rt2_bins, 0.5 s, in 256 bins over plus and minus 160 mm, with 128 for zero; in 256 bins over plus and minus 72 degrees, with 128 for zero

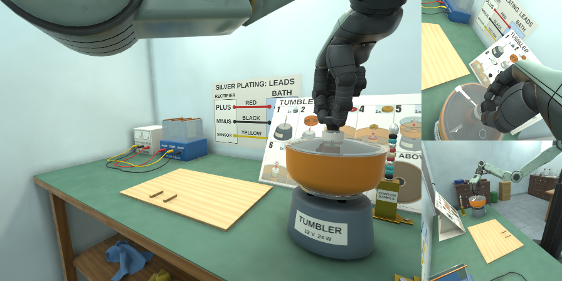R 751 -148 237, 0 0 -100, 71 71 0, 22, tips 19 36 149, 31 77 150, 8 76 150, -13 50 71. Camera 334 -336 272, 59 79 -18, 79 -61 -4

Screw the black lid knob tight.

0 128 129 128 129 128 63 240 128 128 128 128 128 128 128 128 128 128 129 125
